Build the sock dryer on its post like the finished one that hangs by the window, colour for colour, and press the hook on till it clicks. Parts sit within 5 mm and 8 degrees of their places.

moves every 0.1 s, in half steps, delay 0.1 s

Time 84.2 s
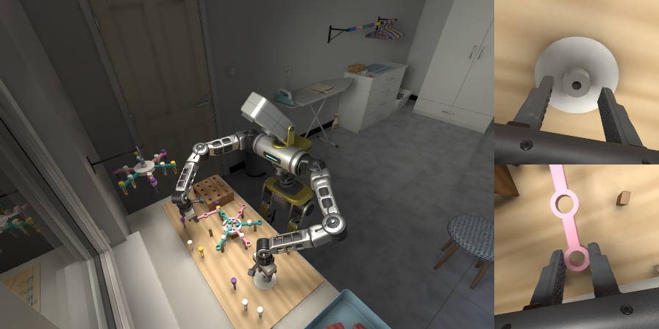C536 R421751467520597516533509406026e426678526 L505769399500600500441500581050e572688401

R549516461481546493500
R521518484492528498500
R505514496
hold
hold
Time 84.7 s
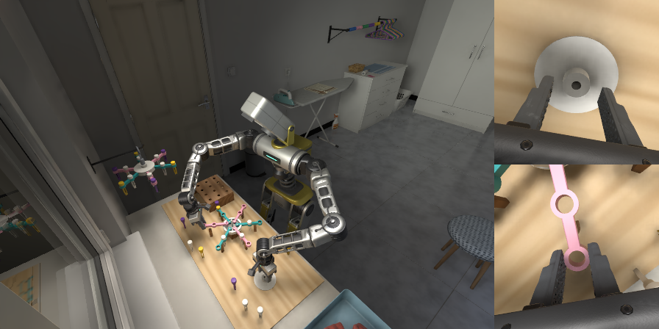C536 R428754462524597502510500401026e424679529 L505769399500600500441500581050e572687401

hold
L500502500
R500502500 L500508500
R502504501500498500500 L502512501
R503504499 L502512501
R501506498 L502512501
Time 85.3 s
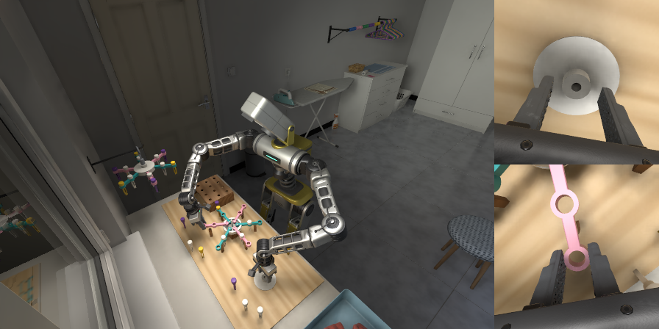C536 R428754462524597503511500401026e425680529 L505770399500600500441500581050e572688401

R500508500 L502512501
R500508500 L503512499
R500508500 L501510498
R500510500 L500510500
R500512500 L499510502
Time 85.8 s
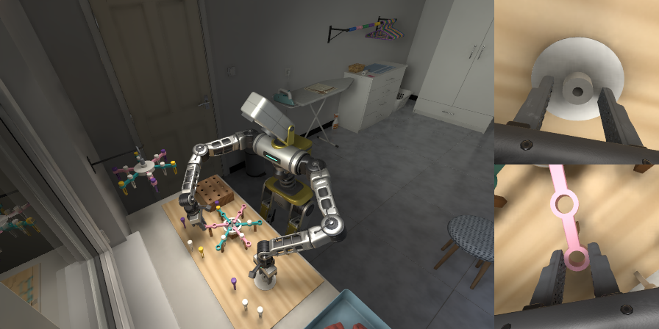C536 R428757462525597503511500401026e425681528 L505774399500600500441500581050e571690401

R500512500 L500508500
R500510500499500502500 L500506500
R500508500 L500504500
hold
hold
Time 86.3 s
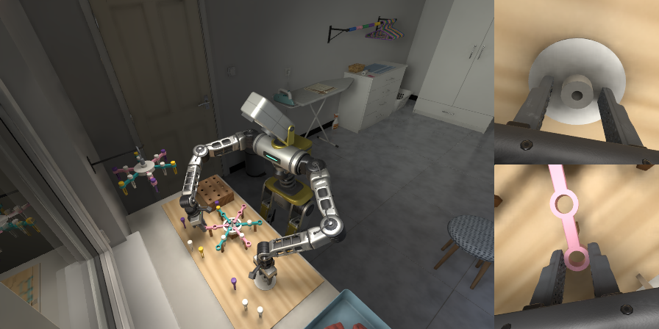C536 R428759462524597502511500401026e425682528 L505775399500600500441500581050e571690401

R500500500500500500512 L500500500500500500474
hold
hold
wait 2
R500494500 L500494500500500500492
R497486501 L500484500
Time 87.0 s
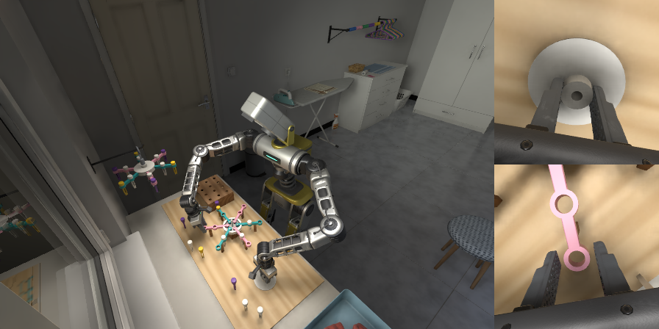C536 R428759462524597503511500401038e425682528 L506775399500600500441500581030e571690401

R491476492501502503500 L496466507500502500500
R482466480500504507504 L490448517500504500500
R465468454501510514500 L476432537500510500500e489472496
R445478423502518524500 L461422563500516500500e473466495
R438488412500522528500 L449416582500520500500e453464497
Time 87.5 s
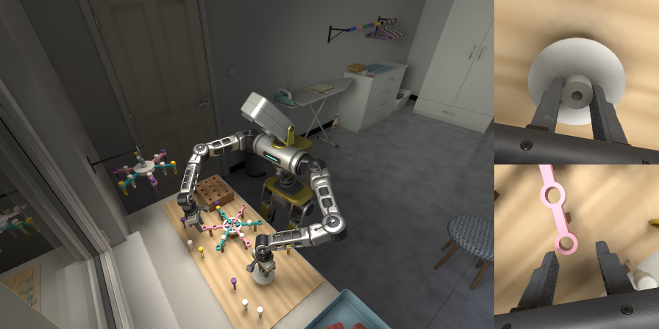C536 R422752455516599502506501400042e429679519 L502762405500600500445500584030e569684400

R444496418499520525500 L446414587500522500500e443470501
R461506444499512518500 L443418592501524498500e431474506
R481514470498506511500 L440428597501526498500e419470510
R490514489 L438446605500526500500
R497508498 L435462610500526500500
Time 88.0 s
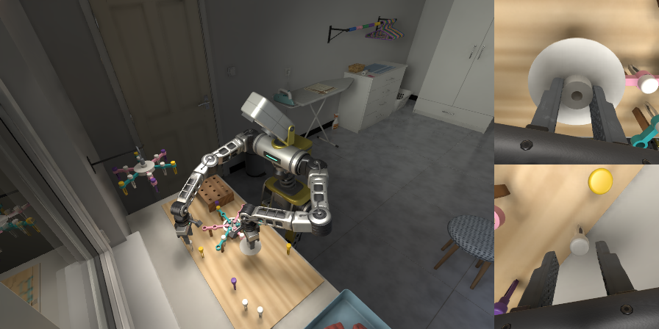C536 R412753440501600500493501400042e441683504 L487741430500600500465501594030e550676403

L432482611502526501500
L429500611502524501500
L435514606500520500500e401506557
L443522596500516500500e417506558
L459524569501510503500
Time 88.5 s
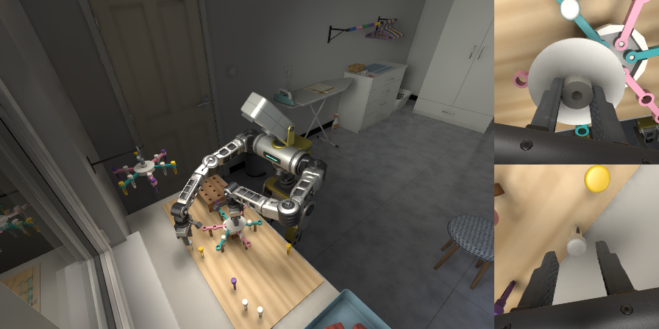C536 R412753440500600500493500400042e441683504 L469739459501600499486501599030e523677416

L479524536
L492516509502502501500
L499508502
hold
hold
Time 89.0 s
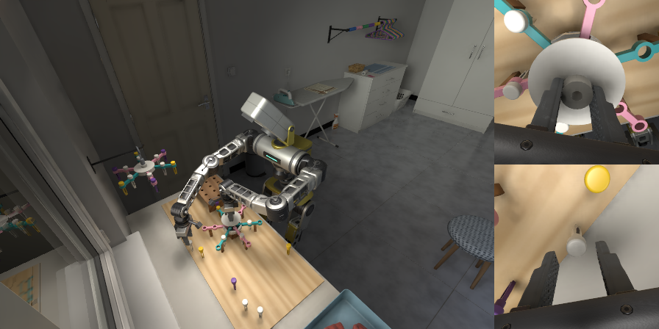C536 R412753440500600500493500400042e441683504 L464744466500600500490500599030e519680420

hold
R500504500 L501502498
R500508500 L501504498
R500510500 L501508498
R500512500 L501508498
R500512500 L501510498
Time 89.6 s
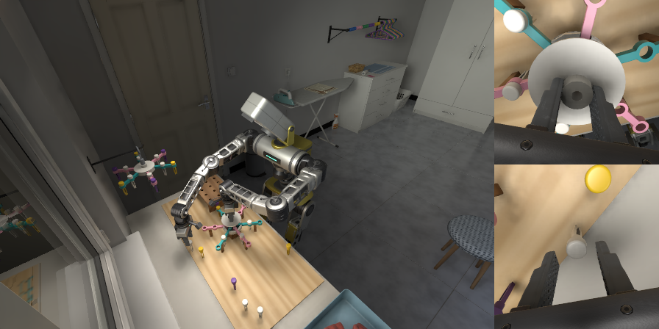C536 R412755440500600500493500400042e442685503 L465745466500600500490500599030e519680419

R500510500 L500510500
R497510501 L500510500
R500510500 L500510500
R500508500 L500510500
R500506500 L500510500
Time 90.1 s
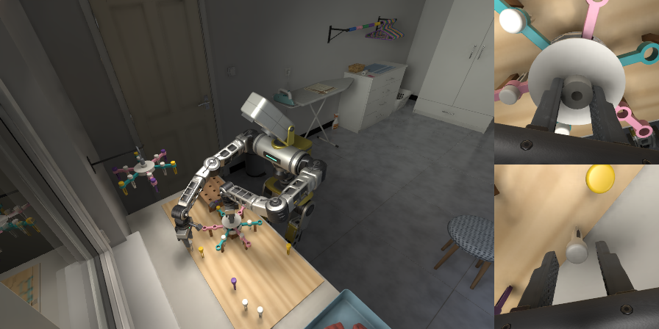C536 R412758440500600500493500400042e443687503 L465748465500600500490500599030e519682419

L500512500
R500502500 L500512500
R500502500 L500510500
L500510500
L500512500
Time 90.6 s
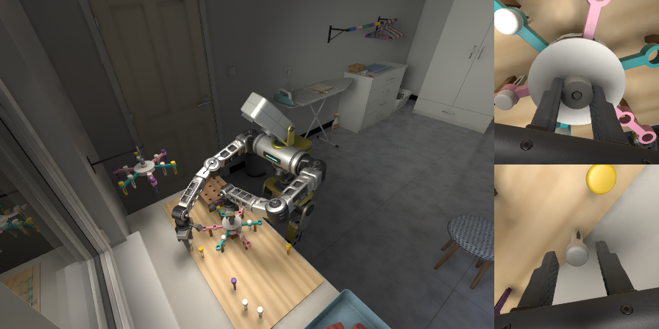C536 R412758440500600500493500400042e443687503 L465751465500600500489500599030e519684420

L500512500
L500510500
L500510500
L500510500
L500510500
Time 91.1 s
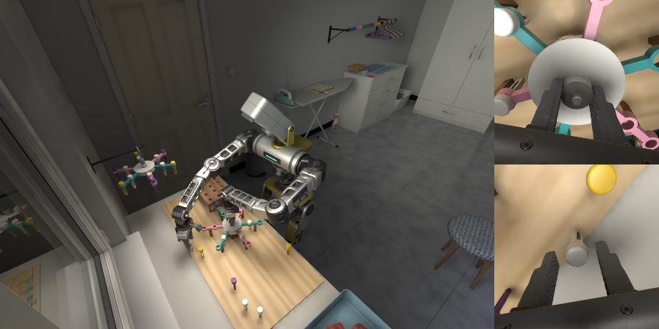C536 R412758440500600500493500400042e443687503 L465754465500600500489500599030e519685420

L500508500
hold
L500502500
hold
L500500500501500498500
hold
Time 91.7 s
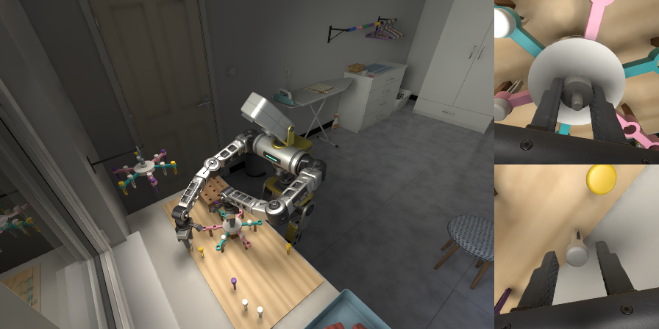C536 R412758440500600500493500400042e443687503 L465755465500600500490500599030e519686420

hold
R500500500500500500474 L500500500500500500514
hold
hold
hold
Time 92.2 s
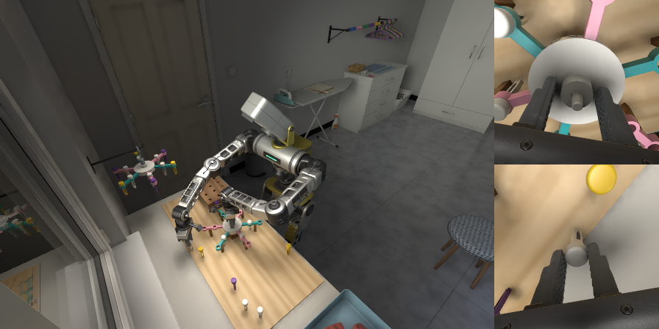C536 R412758440500600500493500400022e443687503 L465755465501600501489499599044e519686420

L500498500
R500500500500500500492 L500490500
L498478499
R500492500 L499460495500496500500
R500482500 L502446485500490500500
R500464500500504500500 L506444459500484500500
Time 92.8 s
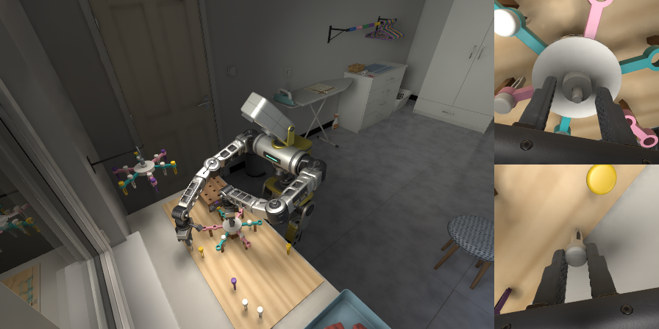C536 R412757440500600500493500400022e442686503 L465749465501600501487499599044e520682419

R503450502500508500500 L506448431500478500500
R514434511500518500500 L506466399500468500500e549474461
R530424525500528500500 L509486380498462499500
R546434539500534500500 L509504375498458499500
R564450552501538498500 L509514380500458500500
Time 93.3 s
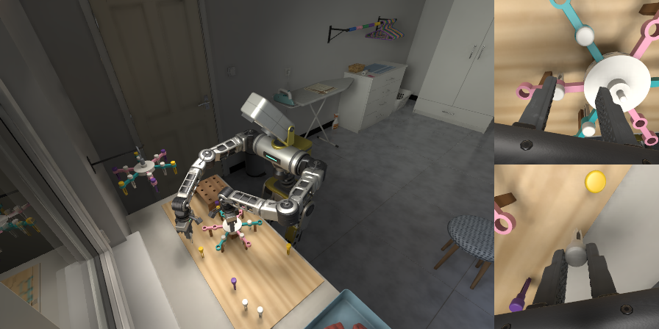C536 R418740444499600500474499403022e433672514 L467740438500600500457500591044e533678410

R578468565501540498500e467442567 L507522379500456500500
R588480571501542498500 L507526374498456499500
R583492568501538498500 L510528373497456501500
R568500554501528498500 L510528373497460501500
R542508534501516498500 L508526381499466502500e501510498
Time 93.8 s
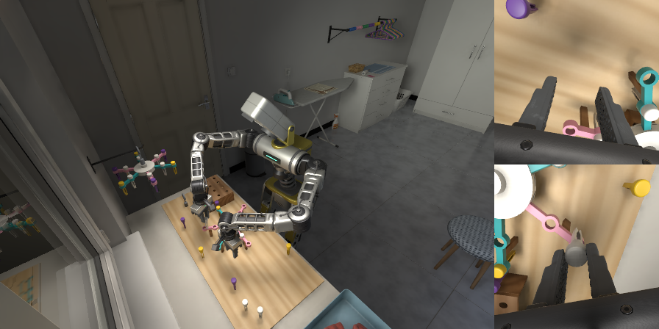C536 R436735460499600500445499416022e426660529 L469746408500600500428500569044e541682406

R520516517501508498500 L507526397500474500500
R506514506 L503524432497484501500
R502506501 L502524469497494501500
L500516493
L498506499500500500500
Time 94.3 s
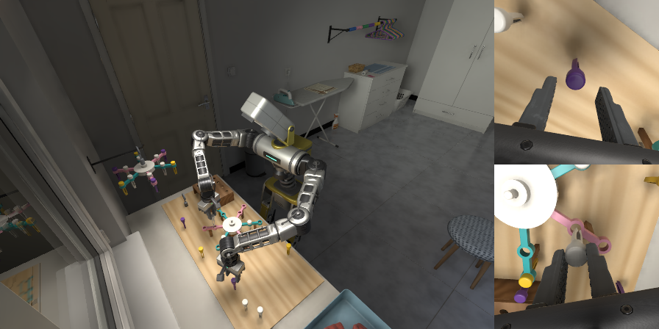C536 R441737463500600500441500419022e426660530 L471753388500600500417500556044e539685407

hold
hold
hold
hold
R502504501503500499500 L500506500
R503510499504502500500 L502512501
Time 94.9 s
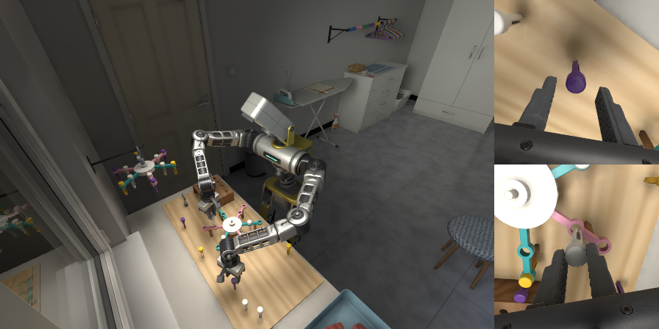C536 R441738463500600501441501419022e426661530 L471753388500600500417500556044e539685407

R503520499 L503516502
R500530500 L502516501
R499538502 L502514501
R499544502 L500510500
R500544500 L500508500
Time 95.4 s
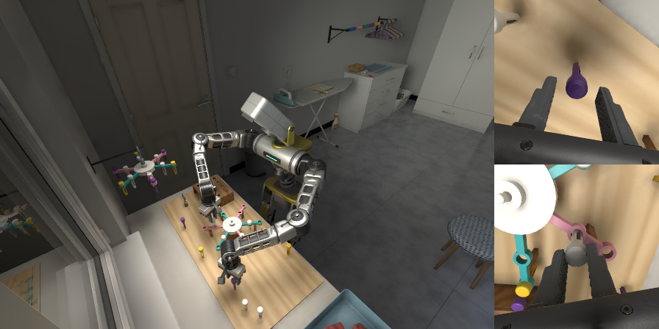C536 R441746463500600502440502420022e426665528 L471757389500600500417500556044e539687407

R500542500500502500500 L500508500
R502534501 L500508500
R500528500 L500506500
R500522500 L500504500
R499518502
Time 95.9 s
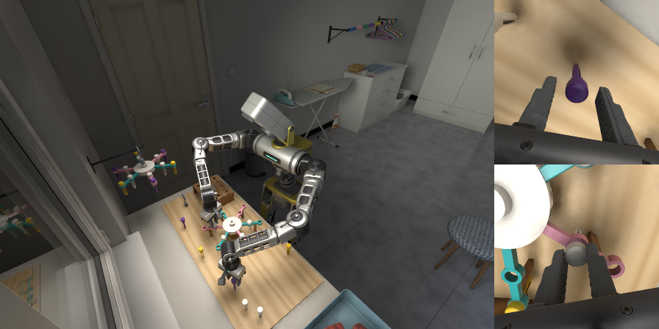C536 R441755463500600502439502421022e426670526 L471759389500600500417500556044e539688407

R500510500
R500504500
hold
hold
R500500500500500500514 L500500500500500500472
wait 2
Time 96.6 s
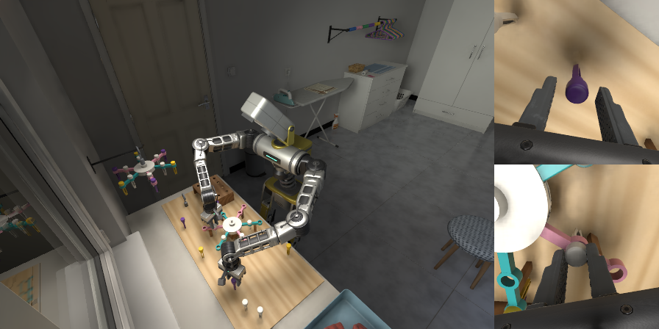C536 R441756463500600502439502421036e426670526 L471759389500600500417500556023e539688407

hold
R500496500 L500496500
R500488500 L500488500500500500492
R497478493498502499500 L501470503500496500500
R493470484497506498500 L503452511500492500500
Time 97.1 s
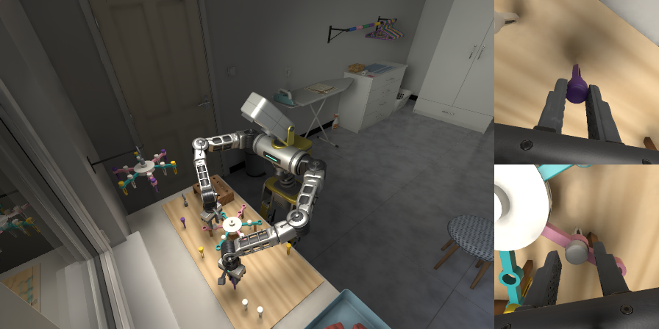C536 R441753462501600501438501421036e426669526 L471755389500600500416500554022e539686407

R483472462493516496506 L510442534500482500500e524462487
R471482432488528493500 L521438563500470500500
R463492406483538490500 L530444590501460498500
R457498393478544487500 L536456608501452498500
R457502396479542485500 L540464617501448498500
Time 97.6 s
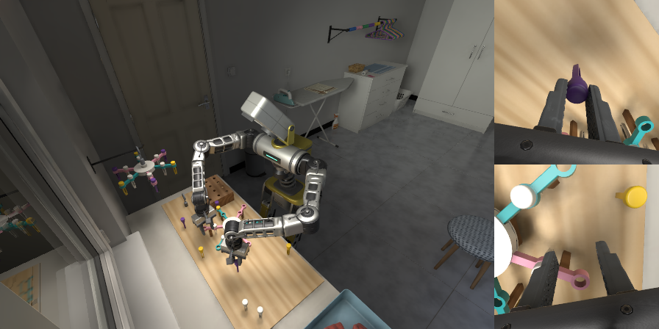C536 R432749441508599486417499444042e429673519 L478740410500600499403500524021e548678403

R464508411484534488500 L542470621503448499500e519482495
R477512437491524492500 L539476611503456499500e508482498
R488516465493512496500 L533482597501466498500
R494514487 L524492570501476498500
L512508539
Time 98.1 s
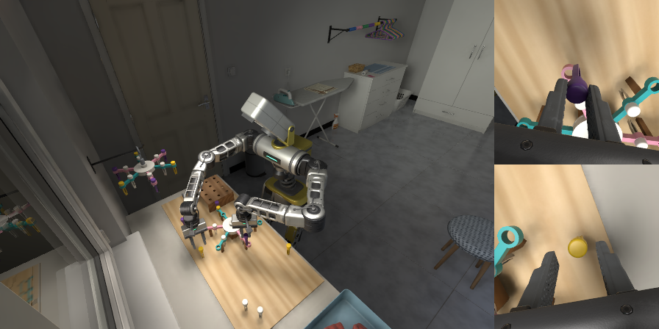C536 R427752430511597478410500456042e435681510 L486735434500600499400500493021e551674402

R501502498 L505514515502496501500
hold
hold
L499500502
hold
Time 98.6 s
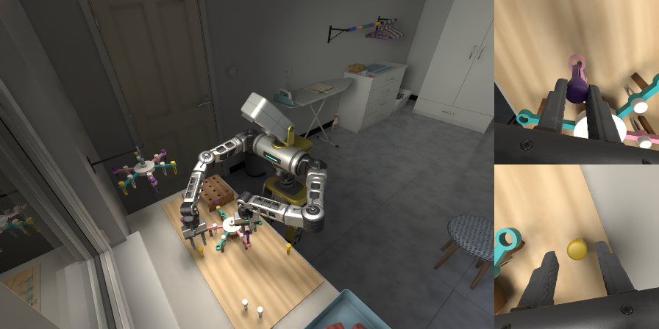C536 R427752429511597478410500456042e435681510 L487737435500600500400500491021e551675402

R500504500 L500504500
R500508500 L500510500499500497500
R501514498 L499518497
R501514498 L498524499
R503514499 L500532500
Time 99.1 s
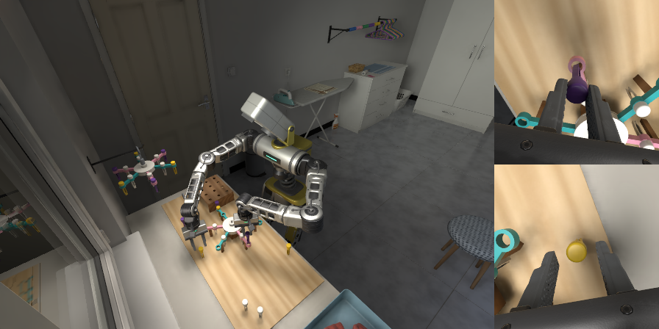C536 R428755429511597478410500456042e436683509 L486742435501600500400501491021e550677403

R503512499 L500542500
R501510498 L501546498
R498508499 L498544499
R500506500 L498538499499502502500
R501506498 L500530500
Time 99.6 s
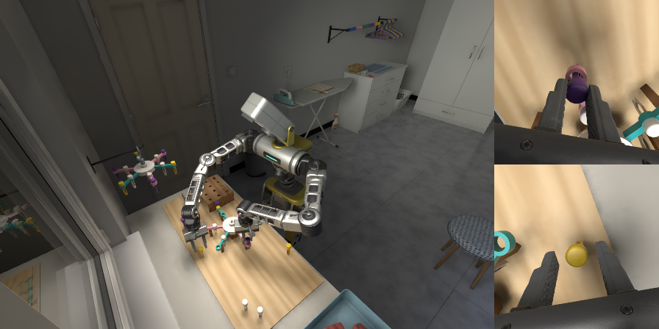C536 R428757429511597478410500456042e436684509 L486753435501600499400501492021e549683403

L500524500
R500502500 L500520500e493504503
R500502500 L500514500
hold
L500502500
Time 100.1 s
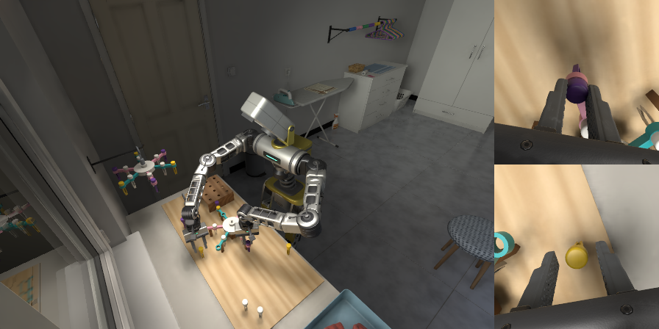C536 R428758429511597478410500456042e437685509 L486757435500600499400500492021e548684403

hold
hold
R500500500500500500474 L500500500501500498514
hold
hold
hold
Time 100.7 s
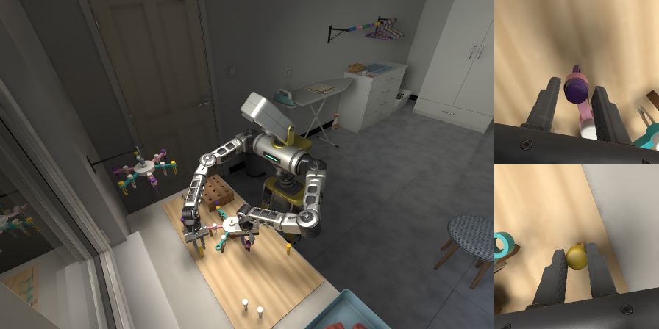C536 R428758429511597478410500456022e437685509 L486757435501600500400501492035e548684403

R500494500 L500494500
R500488500500500500492 L500488500
R500472500500496500500 L507478500
R502456501502490501500 L520468498502496501500
R511436502502474501500 L545470494505490503506
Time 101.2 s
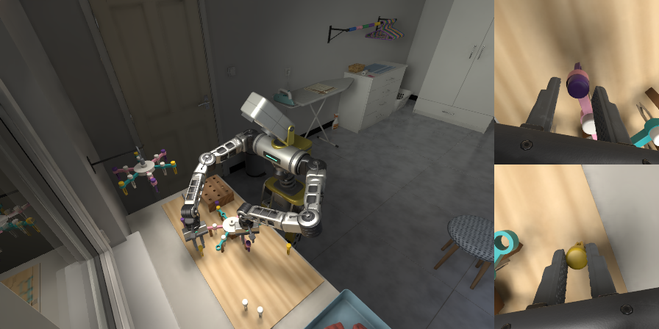C536 R428753429511597479412500453022e436681509 L488752435501600500400501490035e551682403

R522420502502452501500 L580482491510484506500
R542420504502440501500 L604494490515478506500
R566438507502436501500 L617498488518474506500
R578462509501440498500 L618500489519472504500
R578482509499450497500 L620500490520472502500
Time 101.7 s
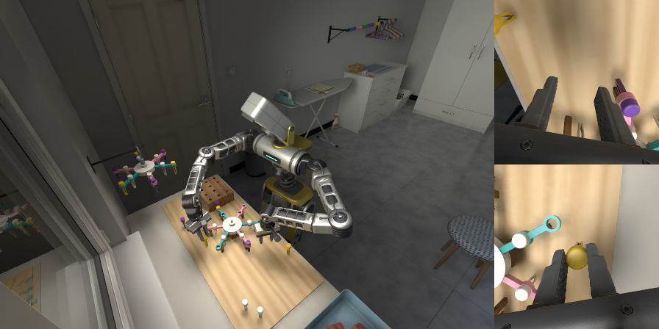C536 R441735430519597488446500416022e437673508 L515750432494599513405498470041e585682402

R561500506499466497500 L611502489517476503500
R533510503499482497500 L594504491513482501500
R513512501 L565510492509488501500
R503508499 L533516499
R498504499500500500500 L512514500501498498500
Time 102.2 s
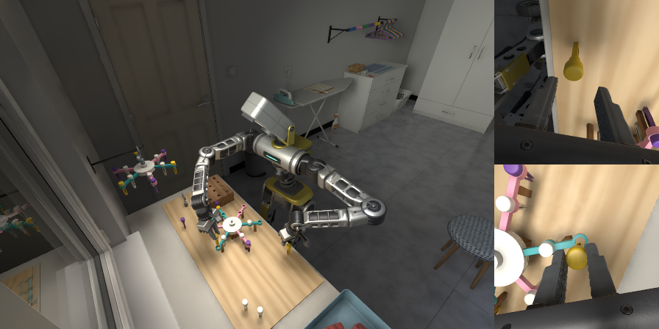C536 R450737431523597491461500408022e437674508 L536751431489597522410500456041e611680413

L503508499
hold
hold
hold
R499502502500498500500 L499506502
R499508502501496498500 L498512503
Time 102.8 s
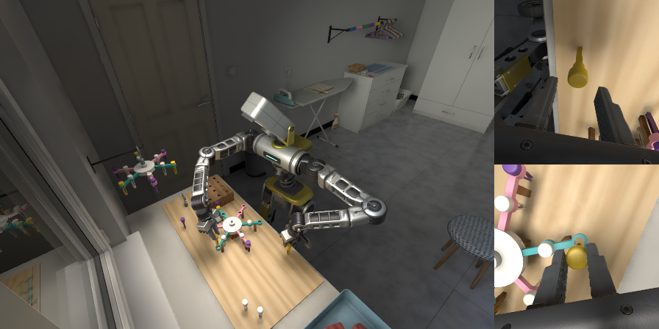C536 R450737431523597491462500408022e437674508 L536753431490597522410500456041e611680413

R499518502 L498516503
R500528500 L499516502
R500538500 L499512502
R500544500 L499510502
R500544500 L499510502
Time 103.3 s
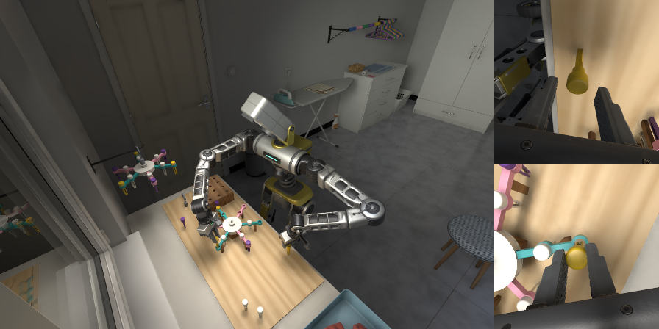C536 R449745431524597492463501407022e438678507 L536757431490597522410500456041e610681412

R499542502500502500500 L500508500
R497534501 L500506500
R498528499 L500506500
R500522500
R502524501 L500504500
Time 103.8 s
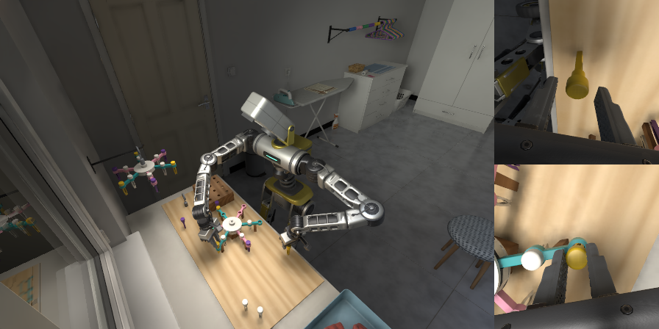C536 R449752431523597491462501408022e439682506 L536758432490597522410500456041e609681412

hold
R501520503
hold
hold
hold
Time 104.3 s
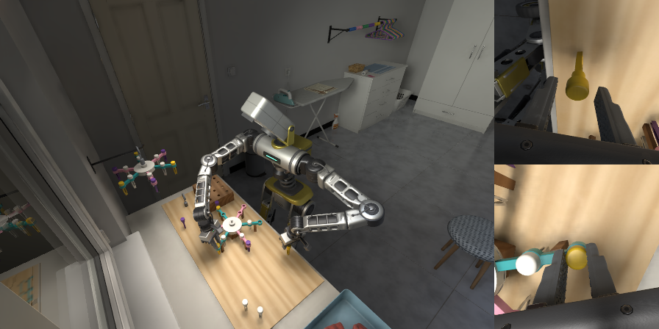C536 R449755432523597491462501407022e439684506 L536759432490597522410500456041e609681411

hold
hold
R500498500500500500514 L500500500500500500474
hold
R500500500
hold
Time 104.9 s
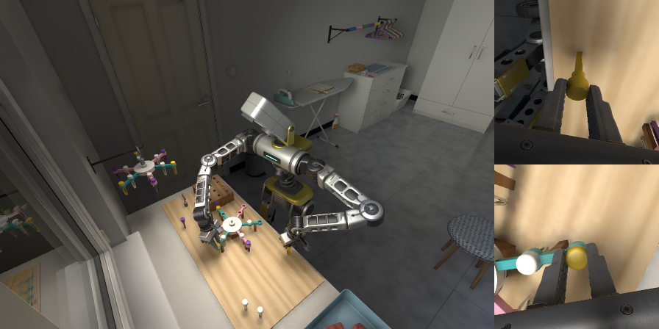C536 R449755432523597491462501407034e439684506 L536759432490597522410500456022e609681411

hold
L500500500500500500492
R500496500 L500496500
R497486501 L500488500
R496476511499494502500 L497474505497508501500
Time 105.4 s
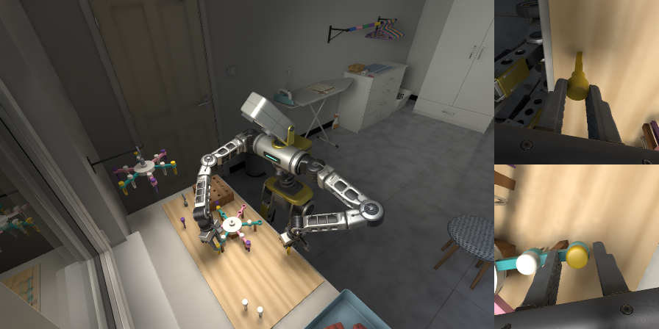C536 R449754432523597492462501407036e439683506 L536758432490597522410500456022e609681412

R494468529495482504500 L490460513496520502500
R491474555493460508506 L477454526492540502500
R485486584488436512500e450470573 L462456540487564502500e429496463
R486498601487420513500 L454460550486580501500e404496455
R486500601487412513500 L456466551488586500500e392490459
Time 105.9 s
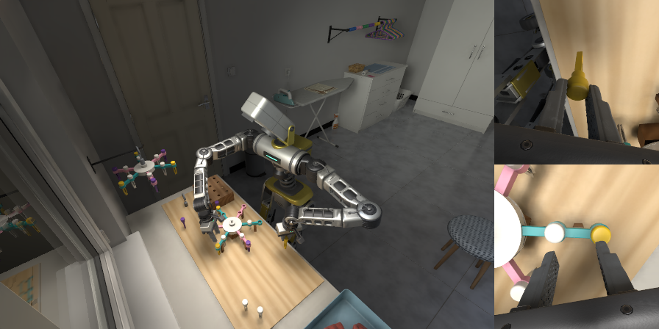C536 R447749446519598492497493400042e428676522 L530747438495598517400497492022e597680405

R491502594489408514500 L460470548491586499500
R490504592490408513500 L460472544491586499500
R489502589492408514500 L460474544493586496500
R488502586493408512500 L462474545496586495500
R488502586496408511500 L462472545499586495500
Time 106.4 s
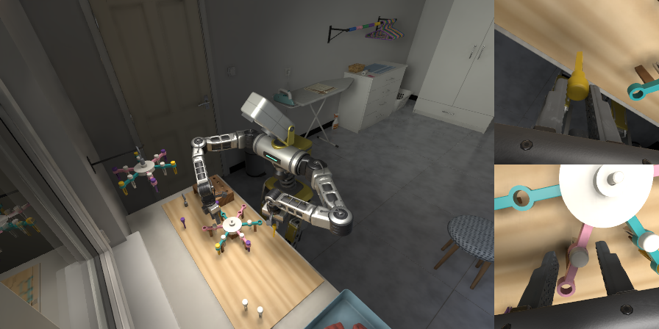C536 R443749473510599496579489440042e421674543 L518739452509599506431501572022e566677400

R489502589496410511500e492488572 L462472545501586491500e389480518
R489502593498408511500 L457474549502586489500e387478526
R488502598498408511500 L452476553503586488500e385486537
R487504600499414509500 L453486551504578489500e398494542
R490506596502426508500 L462504545506562490500
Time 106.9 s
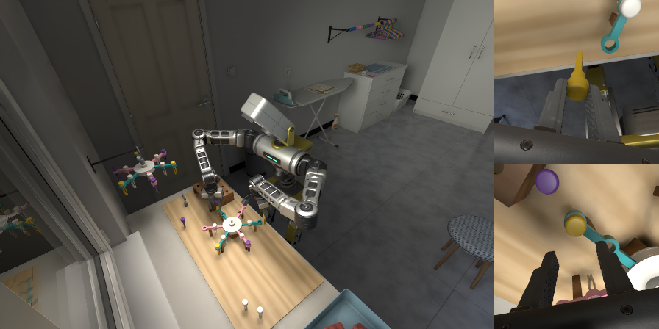C536 R440750496503600498599497511042e420672565 L507732464520598497496503600022e536673408

R493510575504448505500 L474518531505542491500
R497516540502472501500 L487524513503522495500
R498516515502488501500 L496520502501508498500
L500510500502502501500
hold
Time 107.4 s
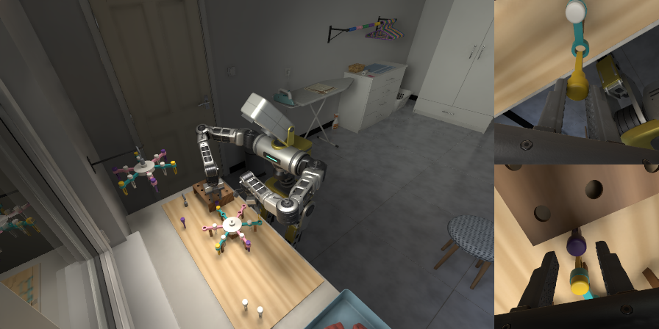C536 R439753509500600500590500544042e422674575 L502737469524597495523500597022e529676412

hold
hold
R498508499 L500506500498498499500
R500514500 L501512498
R500516500 L501520498
